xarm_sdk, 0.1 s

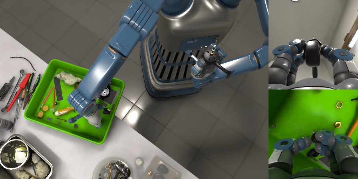R 496 -544 21, 3 1 -100, -95 -30 -3, 6, tips 0 -15 108, 15 13 109, -15 14 109. L 428 -135 312, 5 -20 98, 49 -85 -20, 22, tips 0 23 115, 15 -22 117, -15 -22 117. Camera 687 -402 901, -31 4 -95, 14 99 0
right.set_servo_cartesian([495.9, -544.3, 21.0, -178.0, 0.3, -72.6])
right.set_gripper_position(44)
right.move_thumb(0.0, -14.9, 107.7)
right.move_index(15.1, 13.3, 109.4)
right.move_middle(-15.3, 13.8, 109.3)
left.set_servo_cartesian([428.4, -134.7, 312.2, -11.3, 3.1, -150.8])
left.set_gripper_position(166)
left.move_thumb(0.0, 23.0, 115.3)
left.move_index(15.3, -21.8, 116.7)
left.move_middle(-15.1, -22.3, 116.8)

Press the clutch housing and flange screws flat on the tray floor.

right.set_servo_cartesian([498.6, -541.6, 19.5, -178.0, 0.3, -72.6])
right.move_thumb(0.0, -14.7, 108.1)
right.move_index(15.1, 13.2, 109.8)
right.move_middle(-15.0, 13.9, 109.8)
left.set_servo_cartesian([428.7, -134.9, 312.7, -11.3, 3.2, -150.8])
left.set_gripper_position(54)
left.move_thumb(0.0, 7.9, 107.2)
left.move_index(8.2, -8.0, 108.9)
left.move_middle(-7.1, -9.4, 109.8)
